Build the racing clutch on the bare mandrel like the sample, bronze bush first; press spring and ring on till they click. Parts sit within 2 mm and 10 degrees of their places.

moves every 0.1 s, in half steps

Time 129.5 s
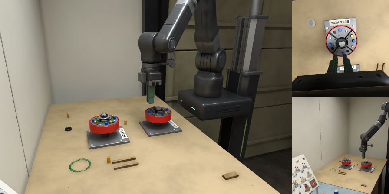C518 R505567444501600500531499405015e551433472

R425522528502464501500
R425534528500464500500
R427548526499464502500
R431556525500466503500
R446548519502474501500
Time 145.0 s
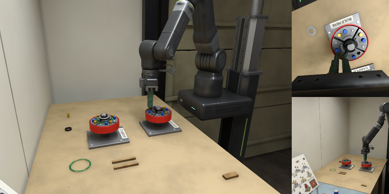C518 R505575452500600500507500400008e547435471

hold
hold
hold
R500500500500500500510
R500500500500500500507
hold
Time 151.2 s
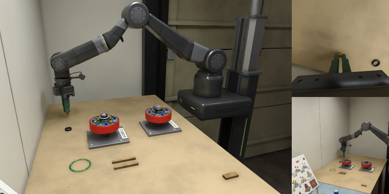C518 R410586470500600500568500426008e489482477

R529440491499492502500
R555446482500488500500
R582462473501480498500
R597478468501476498500
R601482466500474500500
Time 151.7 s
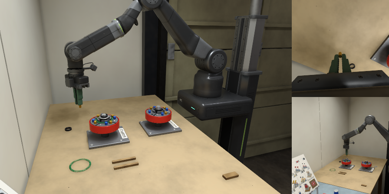C518 R429576463500600500579500439008e502465475

R603480467500474500500
R603480467500476500500
R601482466501476498500
R601482466501474498500
R601482466498474499500
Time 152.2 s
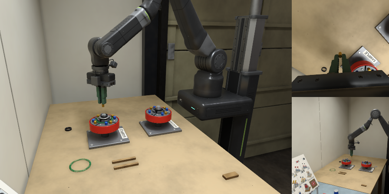C518 R454572454499600501591501458008e520449471

R603480467498474499500
R601480469500476500500
R601482469500476500500
R601482466500476497500
R601482466500474497500
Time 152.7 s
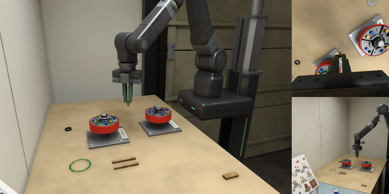C518 R485566444500600500599500483008e539439470

R599482469500474500500
R597482471500476500500
R583488474498480499500
R558498482498486499500
R533504489498492499500
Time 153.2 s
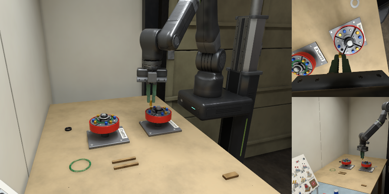C518 R506564437499600500600501502008e554433470

R514502496
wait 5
R500500503
hold
hold
hold
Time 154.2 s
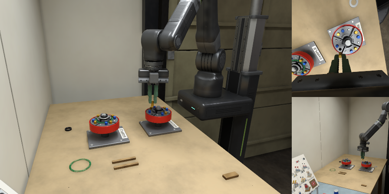C518 R507564437500600500600500502008e554433470

R500514503
R500530503
R499534502
R502528501
R502518501
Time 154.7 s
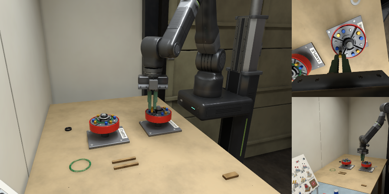C518 R507571437500600500600500502008e550436466

R502510501
R500510503
R502510504
R503512503
R502514501
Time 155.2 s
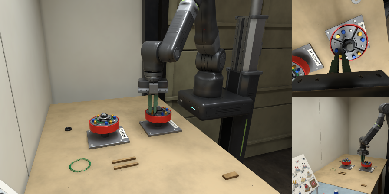C518 R507574437500600500600500502008e549437463

R502508501
R502502501
hold
hold
R502500501500500500510
R502500501500500500507
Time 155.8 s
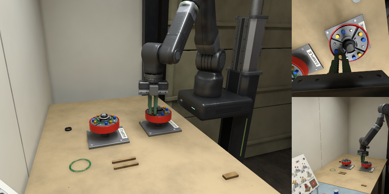C518 R507576437500600500600500502008e548438463

hold
hold
R500486503
R500466503
R489454491
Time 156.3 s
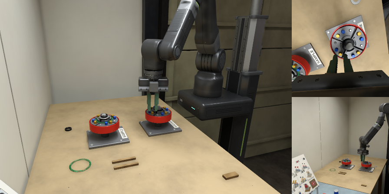C518 R507571437500600500600500502015e550436465

R470454471500504500500
R450470451500506500500
R435494435500508500500
R426510427500510500500
R422514425500510500500
